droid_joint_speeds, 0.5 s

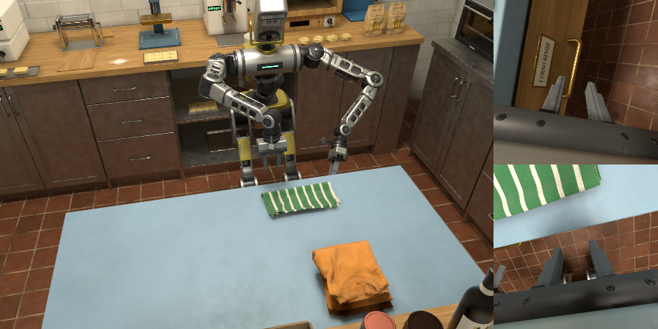R joints 101 17 -110 69 -78 75 49, 560 -92 893, 10 0 -99, 0 -100 0, 40. L joints 55 60 -91 106 -163 24 -12, 495 195 742, 66 -39 -64, -70 -1 -72, 32. Torso joints 348. Base. Camera 1832 -397 1932, -78 12 -62, 18 98 -2

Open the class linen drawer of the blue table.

[0.00, 0.00, 0.00, 0.00, 0.00, 0.00, 0.00, 0.63, -0.22, -0.26, 0.26, -0.32, 0.14, -0.03, -0.29, 0.73, 0.003, 0.000, 0.000, 0.000]
